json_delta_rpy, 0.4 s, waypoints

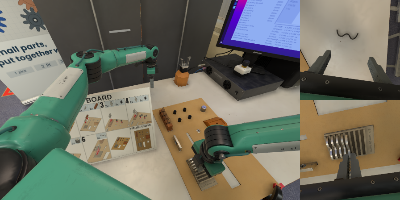R 381 -67 833, 0 -1 -100, -73 -68 1, 4. L 783 317 865, 0 -7 -100, 92 39 -3, 83. Base. Camera 131 35 1387, 65 30 -70, 42 -91 0

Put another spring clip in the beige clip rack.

{"right": {"position": {"x": -0.2, "y": 0.3, "z": 0.4}, "grip": 0.00}, "left": {"position": {"x": -24.9, "y": 29.6, "z": -38.8}, "rotation": {"roll": 3.4, "pitch": 0.0, "yaw": 2.1}}}
